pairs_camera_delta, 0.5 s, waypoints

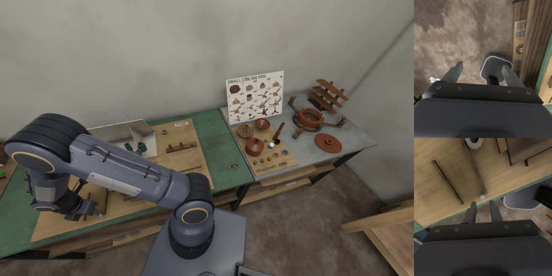R -486 319 650, 0 62 79, 100 5 -4, 29. L -545 568 145, 0 61 79, -3 -79 61, 92. Base. Head -76 52. Camera 792, 0 -62 -78

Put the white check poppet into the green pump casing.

R: position x=+0 y=+30 z=+40 rotation rx=+0.0 ry=+0.1 rz=+0.1 | L: position x=+0 y=+0 z=+0 rotation rx=-0.1 ry=+0.0 rz=+0.0 | base forward=+0 left=+0 turn_left=+0.0
